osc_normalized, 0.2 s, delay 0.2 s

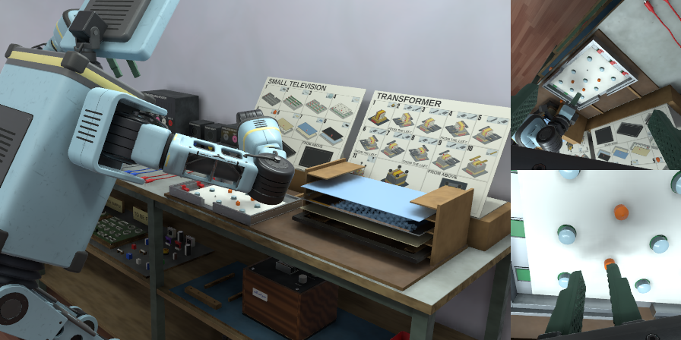R 535 -208 862, 19 5 -98, -34 94 -2, 23. L 367 193 1174, 17 -45 -88, 86 50 -9, 110. Base. Camera -564 -1252 1353, 70 66 -28, 69 -72 3

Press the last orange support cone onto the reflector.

[-0.015, -0.158, 0.004, -0.006, -0.065, -0.355, 0.58, 0.000, 0.000, 0.000, 0.000, 0.000, 0.000, -1.00, 0.000, 0.000, 0.000]
